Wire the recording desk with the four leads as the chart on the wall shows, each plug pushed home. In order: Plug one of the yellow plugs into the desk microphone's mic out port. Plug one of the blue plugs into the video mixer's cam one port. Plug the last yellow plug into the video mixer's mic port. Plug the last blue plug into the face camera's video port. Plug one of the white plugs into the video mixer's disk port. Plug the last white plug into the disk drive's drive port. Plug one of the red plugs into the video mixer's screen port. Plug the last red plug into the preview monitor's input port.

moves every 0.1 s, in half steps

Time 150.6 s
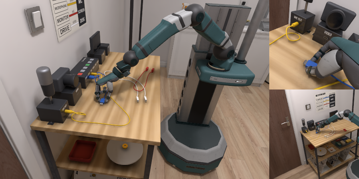C533 R468627417494592462400496506006t515534624i515565626m507545562e571535467

Rt500499500i500501500
Rt500497500i500503500
Rt500495500i501504500
Rt500487500i500509500m500499505
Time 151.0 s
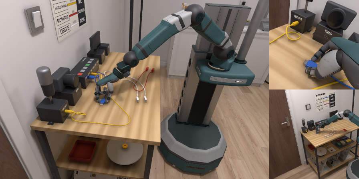C533 R468627417494592462400496506011t515531624i516569626m507545562e570536467

Rt500485500i500506500m500499506
Rt499486500i499503500m500500506
R500502500t499490500i499499500m499500506
Rm499500506
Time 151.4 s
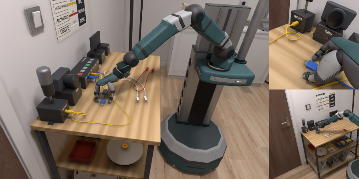C533 R468627417494592462400496506026t515518624i515573626m506544570e570536467

R500500500t499497500
R502484504m500500502
R508464510500502500500t499500500m500500501
R527452521t500504500
